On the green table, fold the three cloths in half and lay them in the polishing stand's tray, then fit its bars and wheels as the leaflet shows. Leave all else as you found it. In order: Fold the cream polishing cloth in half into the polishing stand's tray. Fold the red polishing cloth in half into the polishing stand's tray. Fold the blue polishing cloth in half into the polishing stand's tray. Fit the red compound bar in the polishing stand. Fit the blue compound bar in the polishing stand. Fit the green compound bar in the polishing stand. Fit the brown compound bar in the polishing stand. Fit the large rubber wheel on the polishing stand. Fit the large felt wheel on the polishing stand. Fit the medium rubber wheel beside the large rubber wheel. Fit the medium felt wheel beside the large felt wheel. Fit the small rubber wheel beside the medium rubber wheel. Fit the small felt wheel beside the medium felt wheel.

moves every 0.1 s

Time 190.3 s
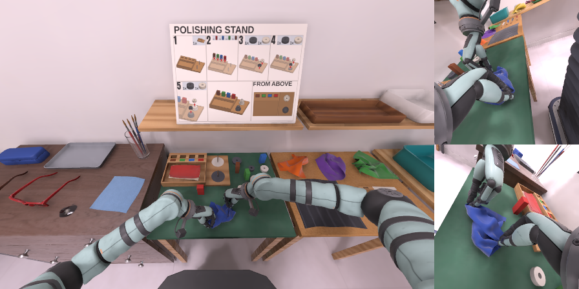C544 R515656314490598482413500549000t512535606i514544606m506537563e602588283 L494656295517594470414499449000t513461604i513449605m506463554e410619250 E500537

Rt501511497i501491497m500500499
Rt501516495i502486495m500500497
Rt502518493i503482493
Rm500500497
R500498499t503518493m500500497
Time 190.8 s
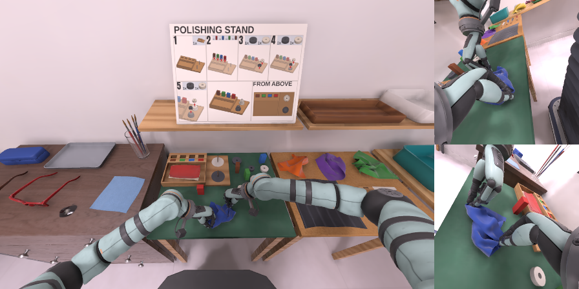C544 R515656314490598482413500549000t510536605i515542605m506538560e602588283 L494656295517594470414499449000t513461604i513449605m506463554e410619250 E500537

R501496498t503519493
R501493498m500500497
R501491498
R502490498i502485493m500500498
R502490498m500500498
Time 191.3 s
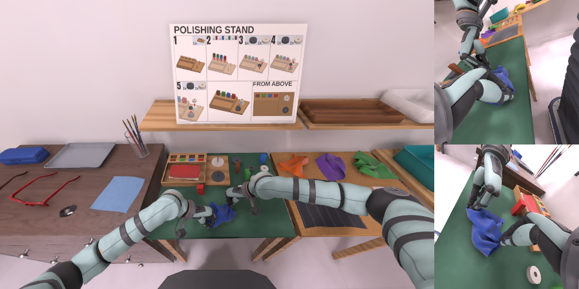C544 R515653314490598482413500549000t509537605i515541605m506538557e604586283 L494656295517594470414499449000t513461604i513449605m506463554e410619250 E500537

R502490497t505518494m500500498
R501491497t504500500i500501500m500499499
R501493498m500498502
Rm500498504
R500497499t502502499i500497499m500499505
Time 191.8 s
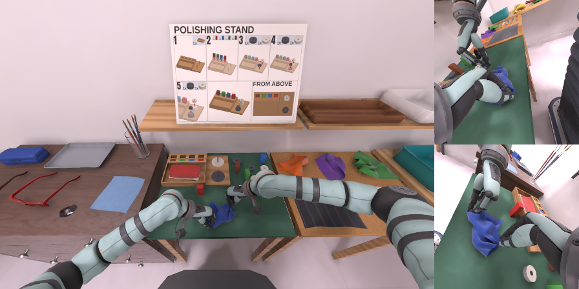C544 R516649313490598482413500549000t511535605i514544606m506536558e605584283 L494656295517594470414499449000t513461604i513449605m506463554e410619250 E500537

Rt502506498i501493498
Rm499500500
Ri501494498m500500498
Rt502504499i501496499m500500499
Rt501503498
Rm500500501
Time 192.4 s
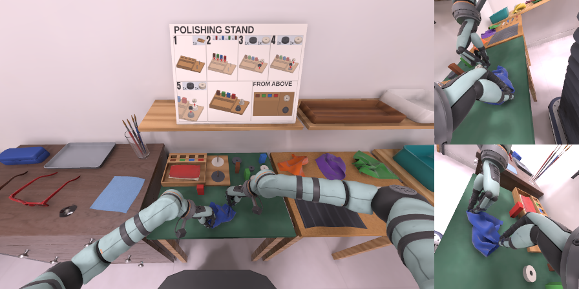C544 R516649313490598482413500549000t511535605i515543606m505536559e605584283 L494656295517594470414499449000t513461604i513449605m506463554e410619250 E500537

Ri500497499
Rt501505498i500496498
Rt502506498m500500499
R498499500500504500500t502505499
R496500502500508500500t501503499i500501500
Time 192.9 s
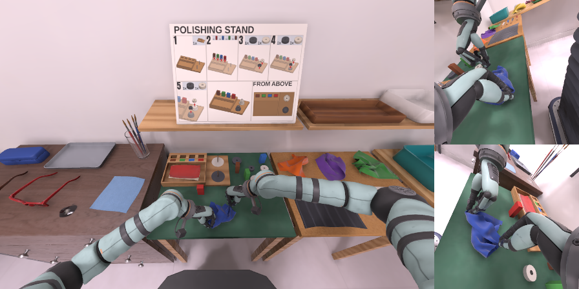C544 R516649313489598482414500551000t511533605i515541605m505536559e605584283 L494656295517594470414499449000t513461604i513449605m506463554e410619250 E500537

R495501504500510500500t501502499i500502500m500500501
R494502505501512500500i500503501m500500502
R494504504501512500500m500500503
R495507504500511500500t502505499i501500500m500500502
R495513503500507500500t502506499i501497499m500500499
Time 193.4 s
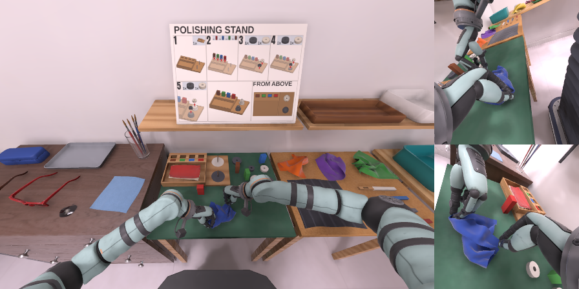C544 R512653316486598485427500569000t511534604i515542605m505536561e603591281 L494656295517594470414499449000t513461604i513449605m506463554e410619250 E500537

R495516502501503500500m500500498
R497511501t501504499i500499500
Rt501503499i499501500
Rt502511497i501494497
Rt502516495i501488494m500500498
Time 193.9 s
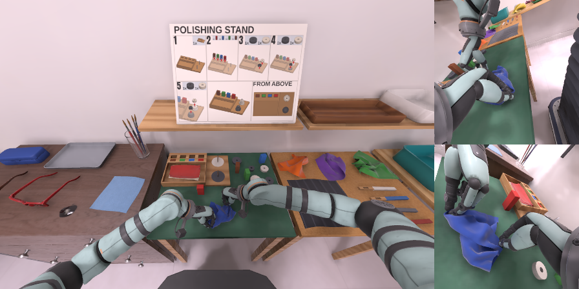C544 R511657317485598486428500570000t511535604i515543605m505536560e600595280 L494656295517594470414499449000t513461604i513449605m506463554e410619250 E500537

Rt503519494i502484493m500500497
R500501499
R500503499m500500497
R500503499
R500503499t507516495m500500497
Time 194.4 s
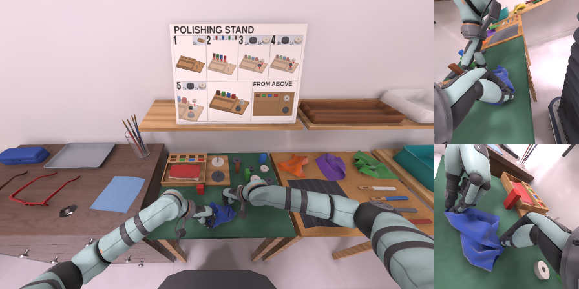C544 R511659317485598486428500570000t507538604i514540605m505537556e600596279 L494656295517594470414499449000t513461604i513449605m506463554e410619250 E500537

R500502499
R500502499
Rm500500498
R501501499m500500498
R504500500
R506500501
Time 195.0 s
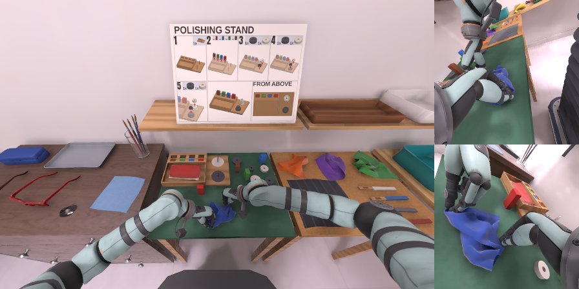C544 R512659317485598486428499570000t507539604i514540605m505538555e600596279 L494656295517594470414500449000t513461604i513449605m506463554e410619251 E500537

R509500502
R511500503
R512500503
R513500502
R512500502
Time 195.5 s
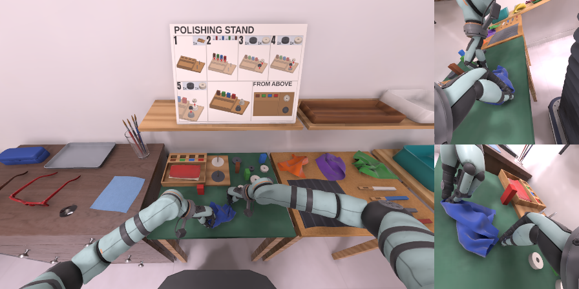C544 R517659319485598486428499570000t507539604i514540605m505539555e604593279 L494656295517594470414500449000t513461604i513449605m506463554e410619251 E500537

R511501501
R510500500t506498500i500502500m500499500
R509500500t505497500i501502501m500498503
R506501500i501502501m500498505
Rt503502499i501495499
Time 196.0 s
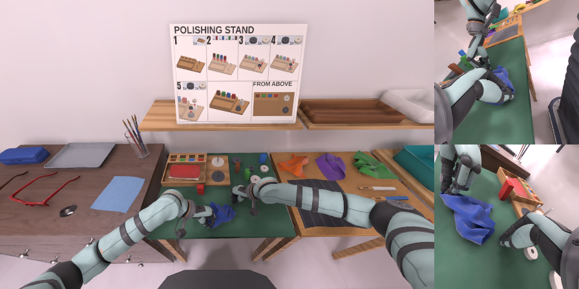C544 R521659320485598486428499570000t509538604i515544606m505537556e606591278 L494656295517594470414500449000t513461604i513449605m506463554e410619251 E500537

Rt502504498i501493497m500500502
Rt503509496i502488495m500500499
R501499499499500500500t503511495i501486494m500500498
R500494500497502498500t503504498i499493497m500500499
R498487501495504497500t503491501i497506501m500500502
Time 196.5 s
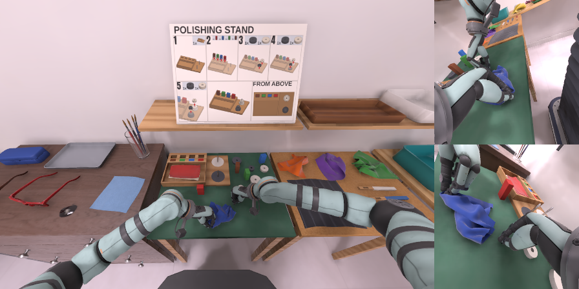C544 R521658320486598484429502570000t509541602i517538604m505537558e606591279 L494656295517594470414499449000t513461604i513449605m506463554e410619250 E500537

R496483501493505496500t504482503i497517502m500500505
R495482501492505495500t504483502i497518501
R495485501492506495500t504488502i498514501
R495489502491507495500i498506500
R495494503489507495500
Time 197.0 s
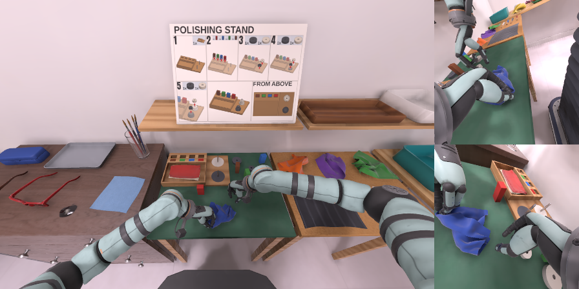C544 R519651320492595470438519576011t513523605i513556605m505537563e602585285 L494656295517594470414499449000t513461604i513449605m506463554e410619250 E500537

R495497503489506496500t500499500
R495499503489507497500
R495499503489507497500
R494499504489507497500
R494499503489507497500
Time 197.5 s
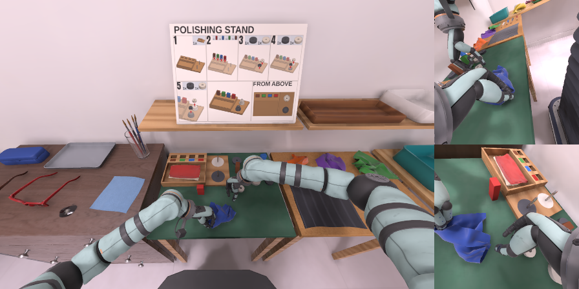C544 R516651322493587451450540577012t513522605i513556605m505537563e594583291 L494656295517594470414499449000t513461604i513449605m506463554e410619250 E500537

R495499502489507497500
R495500501489507497500
R494500499491506497500
R495503497492505498500
R496510494493505498500
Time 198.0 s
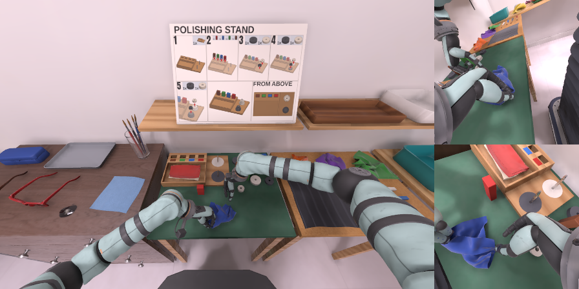C544 R513651322491576436462557573012t513522605i513556605m505537563e587582295 L494656295517594470414499449000t513461604i513449605m506463554e410619250 E500537

R497516492494505498500
R498512494
R499504497499501500500
R500499499
hold
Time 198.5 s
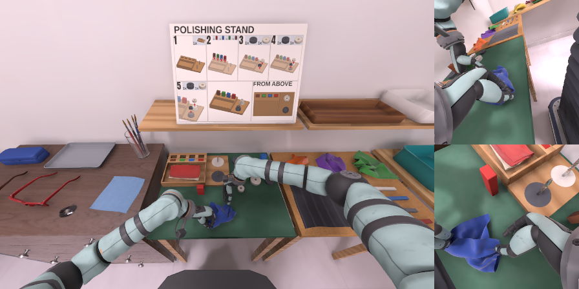C544 R512656320489572432467562571012t513522605i513556605m505537563e584585294 L494656295517594470414500449000t513461604i513449605m506463554e410619250 E500537

hold
hold
R500500497
R500501496
R500501495
R500500494
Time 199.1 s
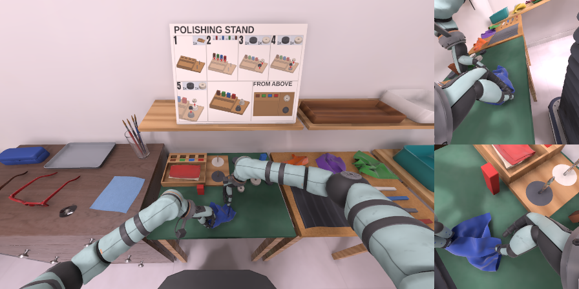C544 R512657318489573432467562571011t513522605i513556605m505537563e585586294 L494656295517594470414500449000t513461604i513449605m506463554e410619250 E500537

R501499493i500501500
R501499493i500502500
R501499494
R501499495
Ri500502501
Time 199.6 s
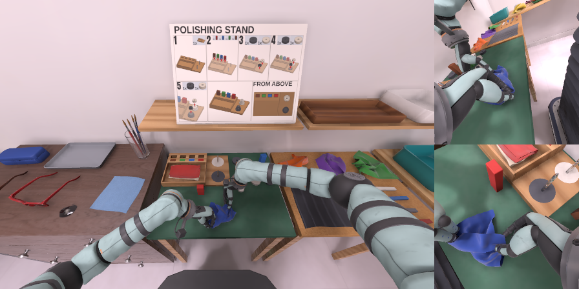C544 R513657316489573432466561571012t513522605i513556605m505537563e586586293 L494656295517594470414500449000t513461604i513449605m506463554e410619250 E500537

R500499498
hold
Ri499503501
Rt500504500i499499500
Rt500506500i500495500
R500499498i500494500
R500498499t500506500
Rt500505500i501494500
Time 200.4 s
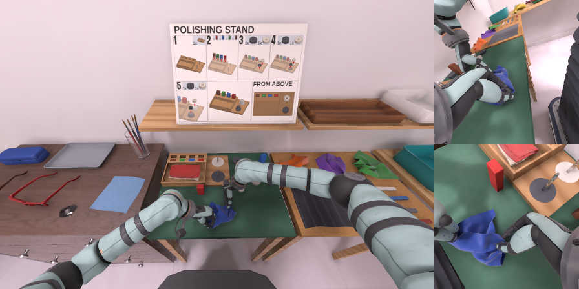C544 R513657315489572432466562571004t513527605i513551606m505537563e587586293 L494656295517594470414499449000t513461604i513449605m506463554e410619250 E500537

Rt500505500i501494500
Rt500505500i501494500
Rt500505499i501494499
Rt500506500i501494499
Rt500506500i501494498
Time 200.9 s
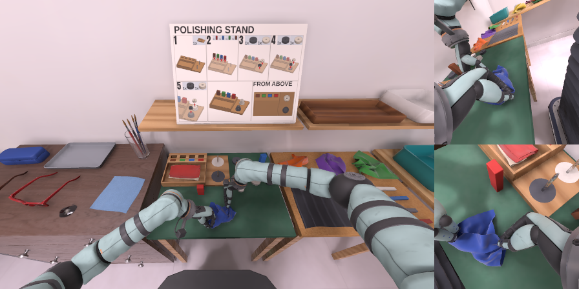C544 R513657315489572432466562571000t513533605i514545606m505537563e587585293 L494656295517594470414500449000t513461604i513449605m506463554e410619250 E500537

hold
Rt500507499i500497499
Rt501511497i501491497m500500499
Rt501516494i502485494m500500497
Rt502518493i503482493
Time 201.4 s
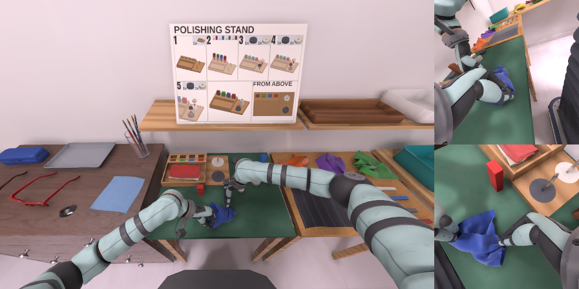C544 R513657315489572432466562571000t512536606i514545606m505537562e587585293 L494656295517594470414499449000t513461604i513449605m506463554e410619250 E500537

Rm500500497
Rm500500497
hold
Rm500500497
hold
Rm500500497
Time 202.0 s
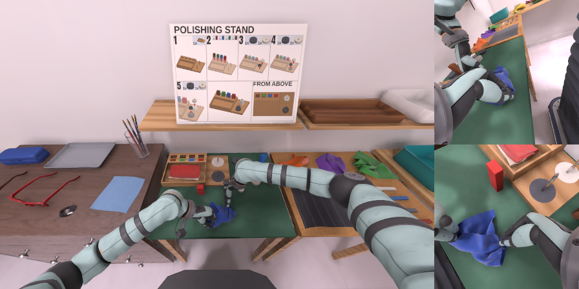C544 R513657315489572432466562571000t511536605i515544606m505537557e587585293 L494656295517594470414499449000t513461604i513449605m506463554e410619250 E500537

hold
Rm500500498
Rm500501498
hold
hold
R501495497503500500500
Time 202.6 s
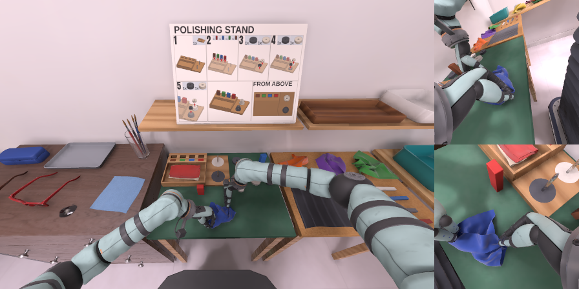C544 R513657315489573432466561572000t511536605i515544606m505538553e587585293 L494656295517594470414499449000t513461604i513449605m506463554e410619250 E500537

R502492496505501501500
R503490495506501501500
R503489494507501502500
R503488494507501502500
R503488494507501501500i502483493
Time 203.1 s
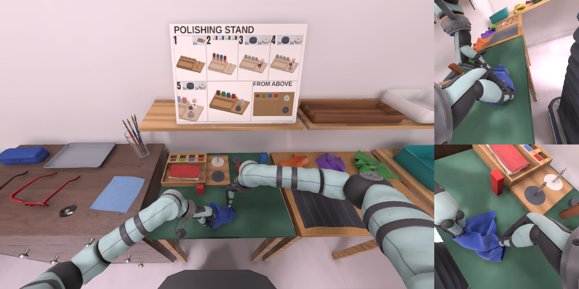C544 R514652314486580441466552579000t511536605i515544606m505538553e593583292 L494656295517594470414500449000t513461604i513449605m506463554e410619250 E500537

R503490494506501501500
R502492495505501501500
R501494497
hold
hold
hold
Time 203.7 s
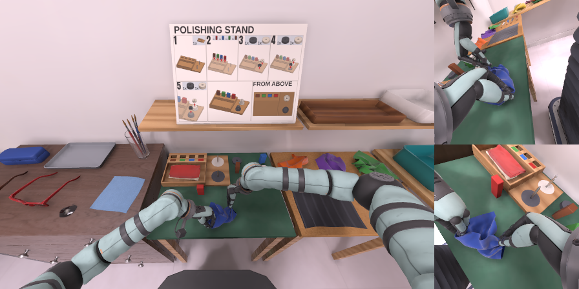C544 R515649312484584448467545583000t511536605i515544606m505538553e597581290 L494656295517594470414499449000t513461604i513449605m506463554e410619250 E500537

R503497496502501501500 L500496500501496500500
R506495493504503502500 L499492501501492500500e502504492
R507493492505504502500 L499490501500491500500
R508493492506504501500 L499490502500490500500
R508492492506505502500 L499489503500489500500
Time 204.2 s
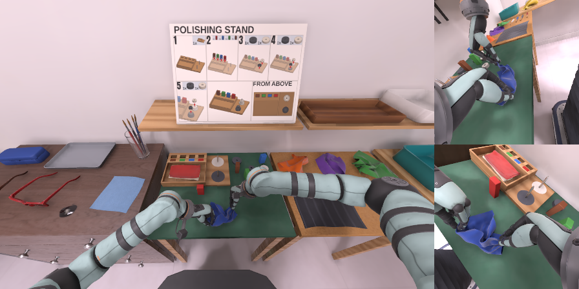C544 R518647310479587455470538587000t511536605i515544606m505538553e603581287 L494653296521594473422500438000t513461604i513449605m506463554e410620247 E500537

R508491493506505502500 L500488504500488500500
R508490494506505502500 L500486505500487500500
R508489495507506502500 L499485505500486500500
R507489496507506502500 L499485505500486500500
R506488499506505502500 L499484506501486500500
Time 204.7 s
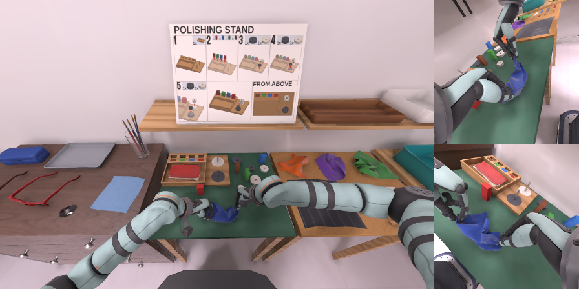C544 R522643308472590467478527594000t511536605i515544606m505538553e610581281 L494647299527594478438500422000t513461604i513449605m506463554e412622244 E500537

R505487501506505502500e508496494 L500483507501486500500
R504486502506505502500e507495495 L500482509500485500500
R504485503506505502500 L500482510500485500500
R504484504505504502500 L501481510500486500500
R503484504505504501500 L501481511500486501500
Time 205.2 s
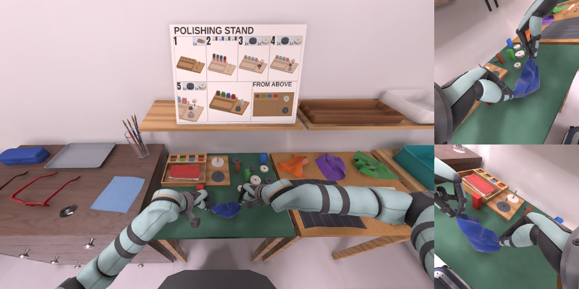C544 R524635310466592481487515598000t511536605i515544606m505538553e614579278 L494637305532594487464500407000t513461604i513449605m506463554e419625245 E500537

R503483505505504501500 L501481512500486501500
R502484505505504502500 L501482512501486500500t500495498
R502485506505504501500 L501483511501487500500
R502485507504504500500 L500484511500490500500
R502485508503503500500 L500484512500492500500
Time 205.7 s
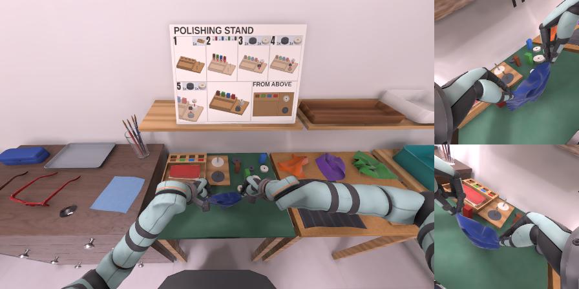C544 R526627314463593492494506600000t511536605i515544606m505538553e616577277 L494628312534594495488500401000t513461604i513449605m506463554e429626249 E500537

R501486509503502500500 L501486512500493500500e510497516
R500488509503502500500 L501487511500493500500e503494519
R500489508503503500500 L501488510501494500500e504495516
R500489507 L500489508501495500500e507496511
R500493503501501500500 L500493504500497500500
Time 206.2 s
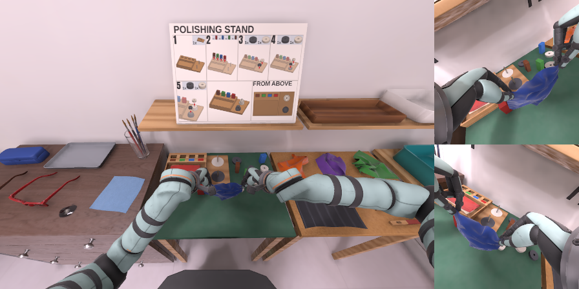C544 R526621319463593498498501600000t511536605i515544606m505538553e615574278 L495621319534594500500500400000t513461604i513449605m506463554e433624257 E500537

hold
hold
hold
hold
hold
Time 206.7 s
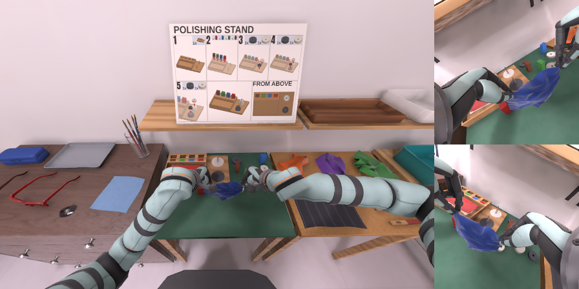C544 R526620319463593499499501600000t511536605i515544606m505538553e615574279 L495621319534594500501500400000t513461604i513449605m506463554e434623257 E500537

hold
hold
hold
hold
hold
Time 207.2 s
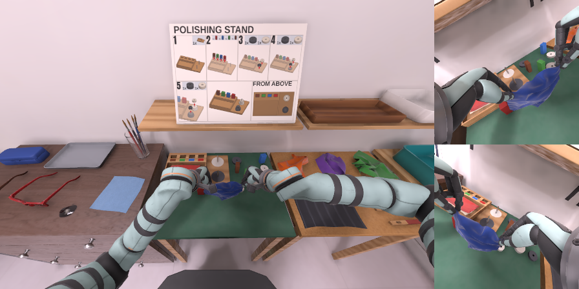C544 R526620319463593499499501600000t511536605i515544606m505538553e615574279 L495621319534594500501500400000t513461604i513449605m506463554e433623257 E500537

R499498500
hold
hold
hold
hold
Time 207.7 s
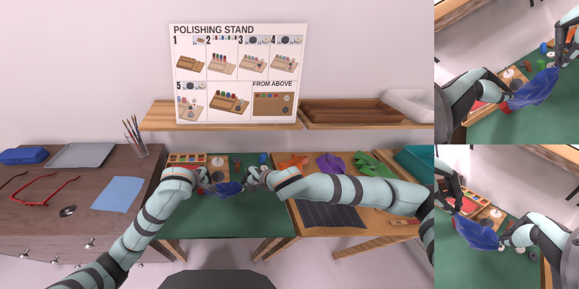C544 R526620320463593499499501600000t511536605i515544606m505538553e615574279 L495621319534594500501500400000t513461604i513449605m506463554e434623257 E500537

hold
R502501506 L499501506
R504504512 L500503513
R504506514 L500505515
R504507513 L500508513
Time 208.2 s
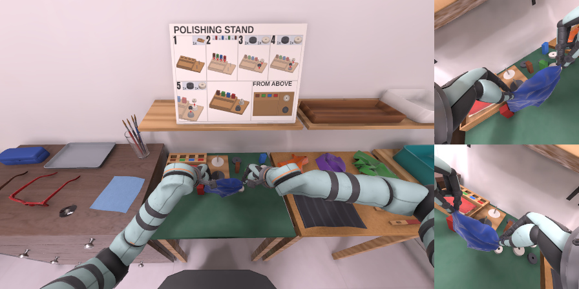C544 R527622323463593499499501600000t511536605i515544606m505538553e615574279 L495622323534594500501499400000t513461604i513449605m506463554e433622260 E500537

R503509510 L499509510
R502511506 L499510506
R502514502501500500500 L499514501
R501516498e499508497 L499517498
R500518495 L499518495
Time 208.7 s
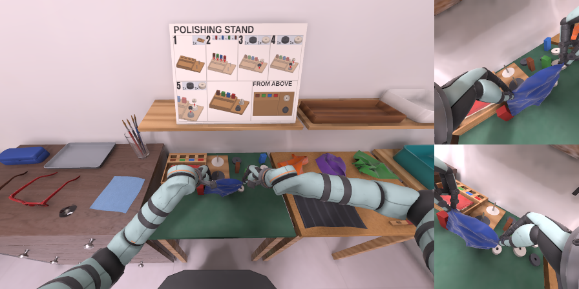C544 R529630327462593499499500600000t511536605i515544606m505538553e615578277 L495630327534594500501499400000t513461604i513449605m506463554e430622258 E500537

R499519493 L499519493
R500518490 L499518490
R500516487 L499516487
R500515484 L500515484e493504487
R500515481 L500515481e493504486
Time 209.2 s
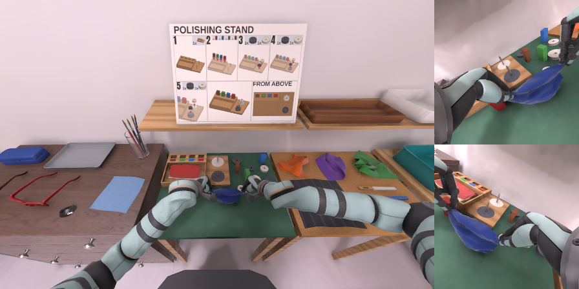C544 R529641322462593499499500600000t511536605i515544606m505538553e615585273 L495641321534594500501500400000t513461604i513449605m506463554e427625251 E500537

R499514480 L500514480e494504484
R499513480 L500513481e495503484
R500513481 L499513481e495503484
R500513482 L499512481e495503484
R499512482 L500512481e496503485
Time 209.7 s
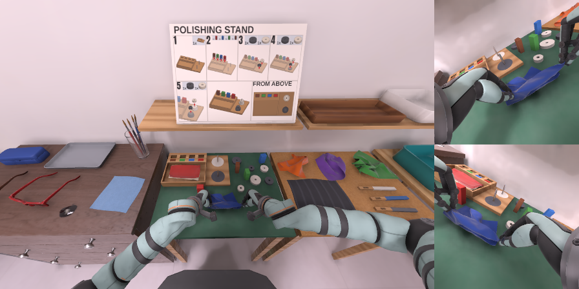C544 R529648312462593499499500600000t511536605i515544606m505538553e616592267 L495648312534594500501500400000t513461604i513449605m506463554e424627242 E500537

R499511481 L500511482e496502485
R500509481 L500509482e496501485
R500507481 L499508481e496501485
R500506481 L499506481e497501486
R500505482 L500505482e497501487
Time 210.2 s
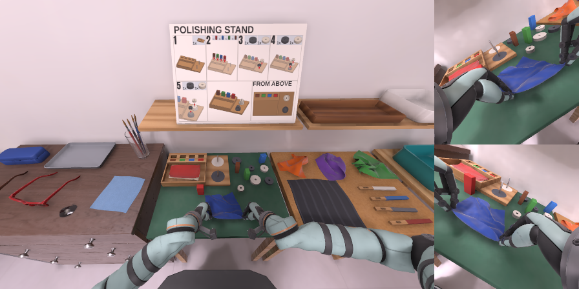C544 R529654302462593499499500600000t511536605i515544606m505538553e617596260 L495654302534594500501500400000t513461604i513449605m506463554e422628233 E500537

R500504484 L500504483e498500487
R499503484 L500503484e498500488
R499502484 L500502485e498500489
R500501487 L499501487e498500490
R500500492 L499500492e499500495
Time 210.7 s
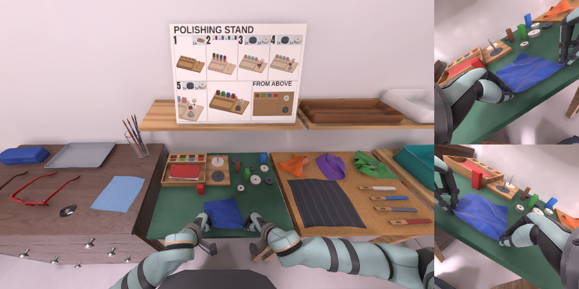C544 R530656294462593499499500600000t511536605i515544606m505538553e617599255 L495656293534594500501500400000t513461604i513449605m506463554e420628226 E500537

Le500500499
hold
hold
hold
R499493502 L500495504
